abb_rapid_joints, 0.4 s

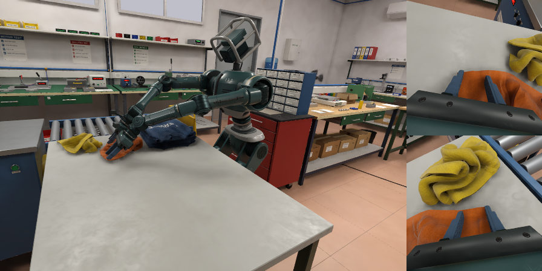R joints 90 13 -125 56 -115 47 81, 709 -175 819, 61 -20 -76, -28 -96 2, 48. L joints 82 -7 -124 28 -103 32 55, 747 24 820, 72 -6 -69, -8 -100 0, 47. Torso joints 346. Base. Camera 871 1061 1274, -49 -81 -33, -86 50 6
T_ROB_R: MoveAbsJ [90.4,12.8,-124.9,55.5,-114.6,46.8,81.4], vmax, fine, tool0;
T_ROB_R: g_MoveTo 47.6;
T_ROB_L: MoveAbsJ [82.1,-7.5,-123.8,27.9,-103.4,32.0,55.5], vmax, fine, tool0;
T_ROB_L: g_MoveTo 47.3;
Set_torso [345.8];
Set_base [0.0,0.0,0.0];

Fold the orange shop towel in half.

T_ROB_R: MoveAbsJ [89.5,12.4,-124.7,54.4,-114.2,46.3,80.8], vmax, fine, tool0;
T_ROB_L: MoveAbsJ [80.9,-8.1,-123.6,26.0,-103.3,31.2,54.7], vmax, fine, tool0;
